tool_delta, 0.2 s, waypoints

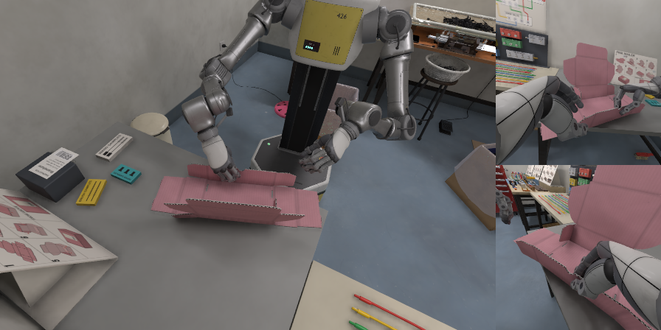R -2 635 541, 41 90 13, 20 5 -98, 0, tips 17 43 133, 23 58 135, 6 55 134, -11 51 130. L 214 565 557, -74 67 5, 19 14 97, 32, tips 15 -27 134, 25 -75 135, 7 -74 135, -11 -76 132. Base. Camera 1484, 5 74 67, 100 -6 0

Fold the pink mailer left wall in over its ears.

R498500508500500500500t493529487i498482492m500497499r500498499 L492546549506491502499t500500500i500500500m500499500r500500500 B499500500
